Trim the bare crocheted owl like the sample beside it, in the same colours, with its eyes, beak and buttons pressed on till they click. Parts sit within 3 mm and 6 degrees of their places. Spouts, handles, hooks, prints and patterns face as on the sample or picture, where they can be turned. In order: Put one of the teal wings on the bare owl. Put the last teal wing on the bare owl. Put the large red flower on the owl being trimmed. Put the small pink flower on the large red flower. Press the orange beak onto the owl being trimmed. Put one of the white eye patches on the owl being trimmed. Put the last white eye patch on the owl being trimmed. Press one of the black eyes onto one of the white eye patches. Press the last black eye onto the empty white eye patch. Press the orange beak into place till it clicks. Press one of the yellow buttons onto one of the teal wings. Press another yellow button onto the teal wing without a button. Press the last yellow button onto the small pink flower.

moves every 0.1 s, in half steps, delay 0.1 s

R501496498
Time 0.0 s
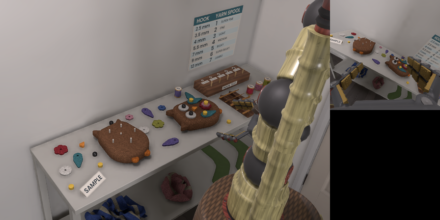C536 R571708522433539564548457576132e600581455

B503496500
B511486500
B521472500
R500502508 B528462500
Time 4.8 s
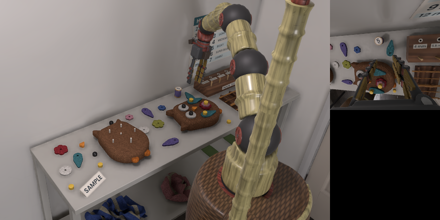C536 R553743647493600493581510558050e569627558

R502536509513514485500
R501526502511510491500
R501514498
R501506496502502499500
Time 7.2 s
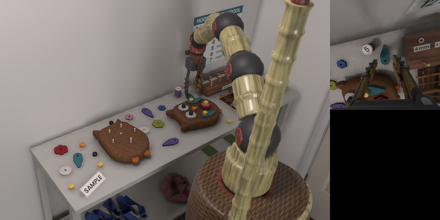C536 R553759650500600500587500548050e566636561

R501532496
R501526496
R499520498
R499512498
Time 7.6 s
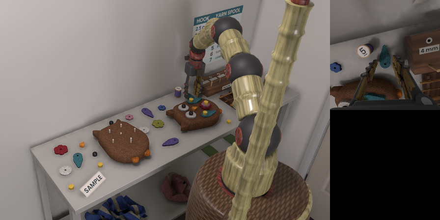C536 R553766650500600500587500548050e566640562

hold
R501498496
hold
hold
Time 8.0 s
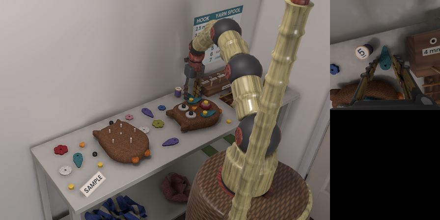C536 R553767650500600500587500549050e566641562

hold
R501498498
R501500498
hold
hold
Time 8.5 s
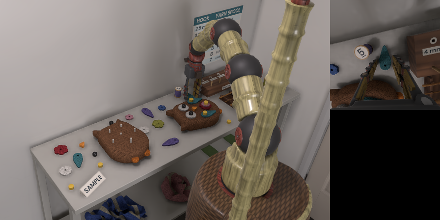C536 R553768650500600500587500548050e566641562

R501496498500500500487
R501494498
hold
hold
hold
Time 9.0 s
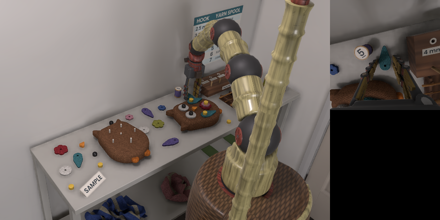C536 R553768650500600500587500548047e566641562

hold
hold
hold
hold
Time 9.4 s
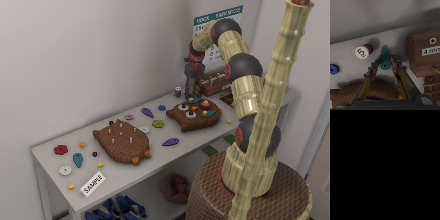C536 R553767650500600500587500548038e566641562

R501486496
R501474496
R499452496
R498434493
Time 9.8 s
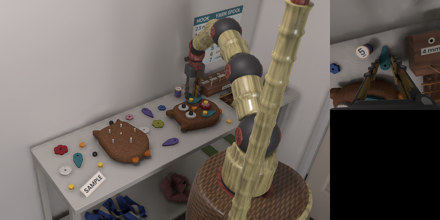C536 R553765650500600500587500548038e566638561

R489412486
R483404474500498500500
R470408460500484500500
R463424448500470500500
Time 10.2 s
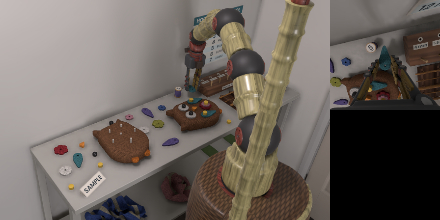C536 R551748647500600501587500550038e565624555

R459446442498462499500
R457462441498460499500
R461474443498460499500
R460480445498460501500
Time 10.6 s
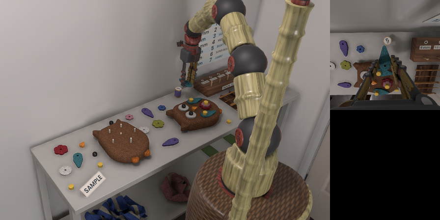C536 R542738635500600501571499571038e561612547

R463486448499460502500
R465492450500460500500
R467494451500460500500
R466494453500460500500
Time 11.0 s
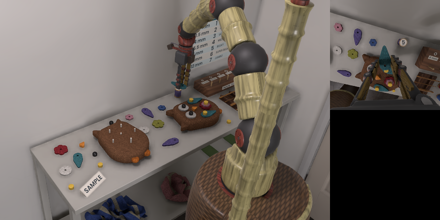C536 R535737625500600501548499588038e557606541

R466496453498460499500
R469496456498460499500
R469496457499460502500
R471494458499462502500
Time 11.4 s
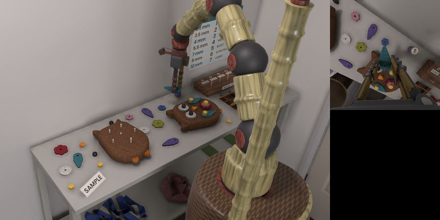C536 R528737617501600500521500598038e554603537

R471496456500462500500
R471496458500460500500
R471498458500460500500
R470496460500460500500
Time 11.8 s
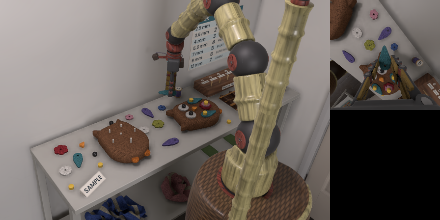C536 R522737608500600500493500600038e551600532

R472496461500462500500
R473496459499462502500
R473496459499460502500
R473496459500460500500
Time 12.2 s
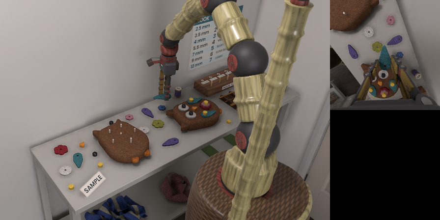C536 R516736601500600500466500594038e548597528

R472496461500460500500
R474496461500460500500
R474496461500460500500
R474496461500462500500
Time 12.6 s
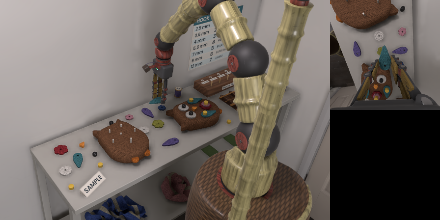C536 R510737593500600501441500581038e545595524

R472496461500462500500
R472496461498460499500
R472496461498460499500
R472496461499460502500
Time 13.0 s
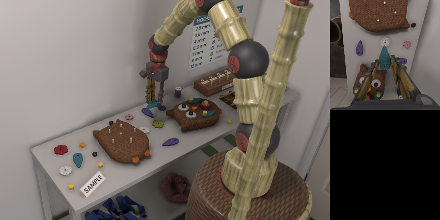C536 R504736586501600500421500561038e542594520

R473496459499462502500
R473496459500462500500
R470496460500460500500
R470498460500460500500
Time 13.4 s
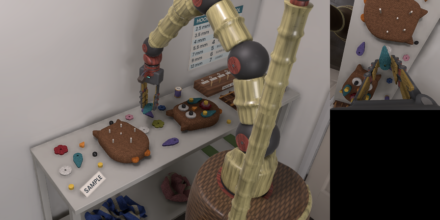C536 R498736578500600500407500537038e540593516

R471496458499460502500
R471496458499460502500
R471496458500460500500
R469498456500462500500
